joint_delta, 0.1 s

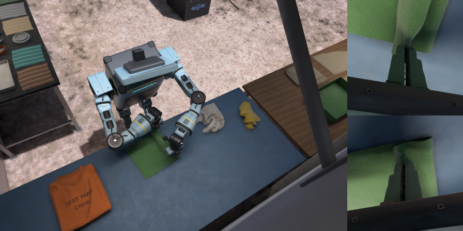R joints 94 16 -92 122 72 -96 103, 309 -20 876, 1 -4 -100, -6 100 -4, 3. L joints 107 7 -98 71 88 -78 68, 542 -6 878, 1 -4 -100, -6 100 -4, 4. Torso joints 441. Base. Camera 1047 -420 2323, -45 34 -83, 53 85 6

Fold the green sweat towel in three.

R515457523476529481514499 L521544506549512486502496 B500500500
